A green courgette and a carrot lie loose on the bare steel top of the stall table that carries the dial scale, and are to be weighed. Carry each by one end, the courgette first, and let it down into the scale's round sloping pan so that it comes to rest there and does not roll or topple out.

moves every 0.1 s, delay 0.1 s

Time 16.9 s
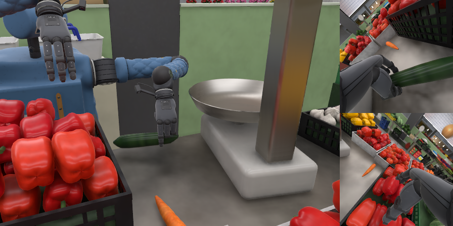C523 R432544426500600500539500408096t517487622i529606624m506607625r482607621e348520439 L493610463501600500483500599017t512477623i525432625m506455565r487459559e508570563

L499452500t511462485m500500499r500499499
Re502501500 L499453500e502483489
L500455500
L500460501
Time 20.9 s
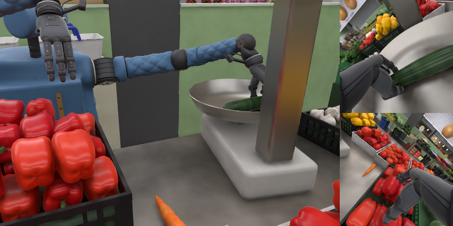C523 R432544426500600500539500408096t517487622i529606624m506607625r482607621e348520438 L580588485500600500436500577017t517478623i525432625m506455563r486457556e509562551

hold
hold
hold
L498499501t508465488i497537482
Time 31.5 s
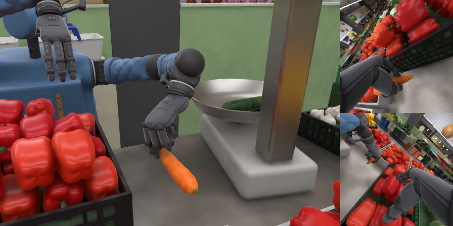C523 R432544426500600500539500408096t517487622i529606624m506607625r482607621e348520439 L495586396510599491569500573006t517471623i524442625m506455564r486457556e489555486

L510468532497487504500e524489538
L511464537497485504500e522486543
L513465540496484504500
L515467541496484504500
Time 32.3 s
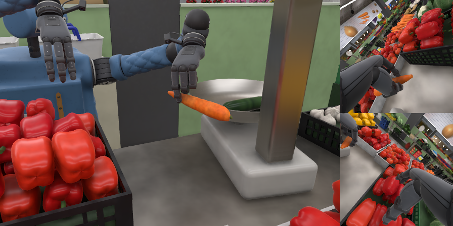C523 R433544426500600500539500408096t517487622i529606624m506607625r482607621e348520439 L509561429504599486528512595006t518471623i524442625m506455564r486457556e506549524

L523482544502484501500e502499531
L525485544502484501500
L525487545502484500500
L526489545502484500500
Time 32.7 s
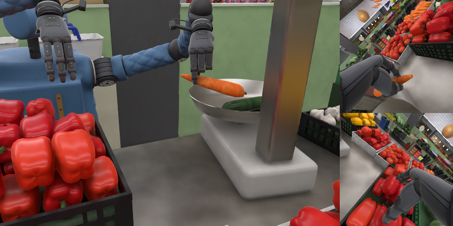C523 R432544426500600500539500408096t517487622i529606624m506607625r482607621e348521439 L521554449505599489503510599006t518471623i524442625m506455564r486457556e508550539

L526493545502484500500
L525497545502485500500t507460480
L525504545503485499500
L524511544504485498500
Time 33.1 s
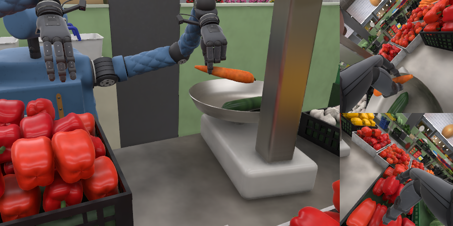C523 R432544426500600500539500408096t517487622i529606624m506607625r482607621e348520439 L533553469507600493479508597006t517471623i524442625m506455564r486457556e508554551

L521520540504486498500
L519527536505487497500
L517533533506487496500
L513535529505487497500
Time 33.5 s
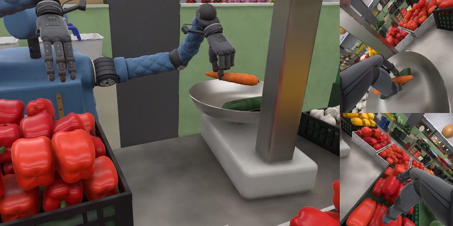C523 R432544426500600500539500408096t517487622i529606624m506607625r482607621e348520439 L543564487511599502458503591006t516471623i524442625m506455564r486457556e507564562

L508534520503492498500
L504532510
L500528504
L498522502
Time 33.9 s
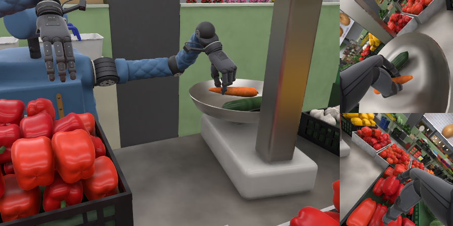C523 R432544426500600500539500408096t517487622i529606624m506607625r482607621e348520439 L547580494512599507450500586006t516471623i524442625m506455564r486457556e505573571

L498517500
L497513500
L498506501
hold
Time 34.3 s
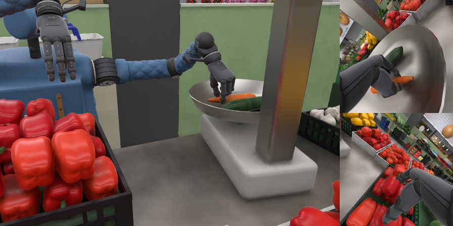C523 R432544426500600500539500408096t517487622i529606624m506607625r482607621e348520439 L546587494513599507450500586006t516471623i524442625m506455564r486457556e503576575

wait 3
L499498500
L499498499
hold
hold
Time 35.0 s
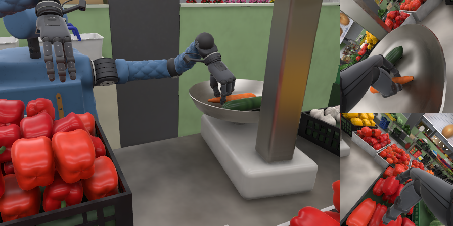C523 R432544426500600500539500408096t517487622i529606624m506607625r482607621e348520439 L547588494513599507450500586006t516471623i524442625m506455564r486457556e503576575

hold
Lt505479493i498521490
Lt501500500i500501500
Lt500501500i500499500
Lt500501500i500499500
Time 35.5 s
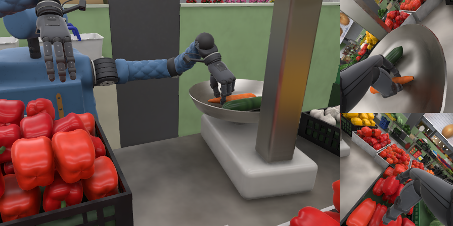C523 R432544426500600500539500408096t517487622i529606624m506607625r482607621e348520439 L547588494513599507450500586007t516472623i525441625m506455564r486457556e503576575

Lt500501499i500499499
Lt500502500i500498500
Lt501507500i501491500m500501504r500501504
Lt501511501i501485500m500500506r500501505
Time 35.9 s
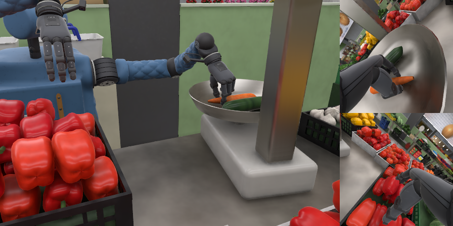C523 R432544426500600500539500408096t517487622i529606624m506607625r482607621e348520439 L547588494513599507450500587011t516475623i525439625m506455564r486457556e503576575

L499499501t501509501i501487500m500500506r500501505
Lt500504500m500500506r500501505
Lm500501505r500501505
Lr500501504
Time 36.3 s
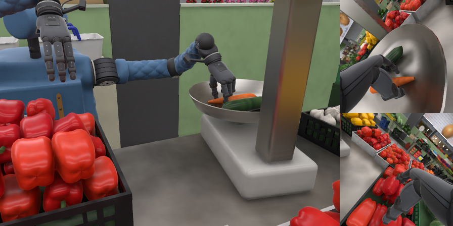C523 R432544426500600500539500408096t517487622i529606624m506607625r482607621e348520439 L547588494513599507450500587028t517484624i526424625m506456571r487459563e503576575

Lm500500502
hold
L498491501
L496479501
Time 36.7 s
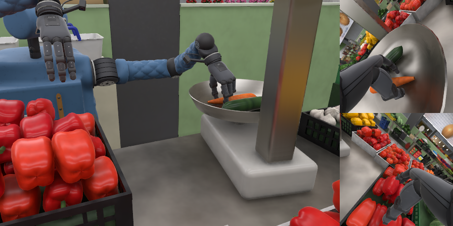C523 R432544426500600500539500408096t517487622i529606624m506607625r482607621e348520439 L547588494513599507450500587027t517484623i526423625m506456574r487460566e503576575

L493467502
L490456504
L486450505
L481450507
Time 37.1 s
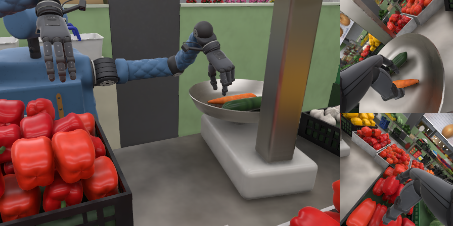C523 R432544426500600500539500408096t517487622i529606624m506607625r482607621e348520439 L544575495513599507450501587028t517484623i526423625m506456574r487460566e505572571

L478455508
L479462508
L484474506
L492488503
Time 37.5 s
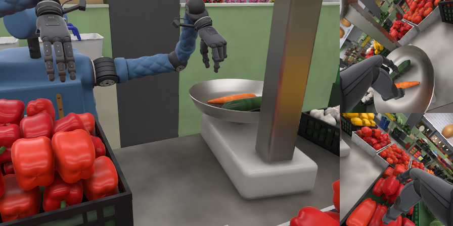C523 R432544426500600500539500408096t517487622i529606624m506607625r482607621e348520439 L536555498513599506450501587028t517484623i526423625m506456574r487460566e507565565

hold
hold
hold
hold
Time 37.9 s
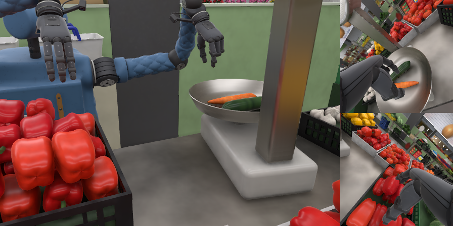C523 R433544426500600500539500408096t517487622i529606624m506607625r482607621e348520439 L535553499513599507450500586028t517484623i526423625m506456574r487460566e507564564

hold
hold
hold
hold
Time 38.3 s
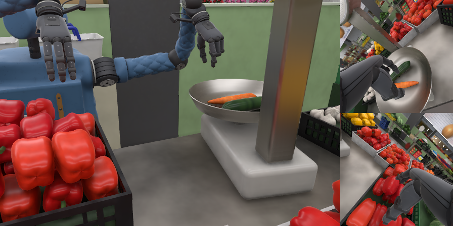C523 R432544426500600500539500408096t517487622i529606624m506607625r482607621e348520439 L535553499513599507450500587028t517484623i526423625m506456574r487460566e507564564

hold
hold
hold
hold
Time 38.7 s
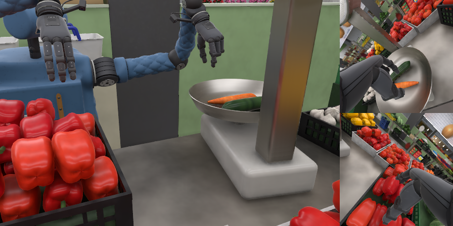C523 R432544426500600500539500408096t517487622i529606624m506607625r482607621e348520439 L535553499513599507450500587028t517484623i526423625m506456574r487460566e507564564

done
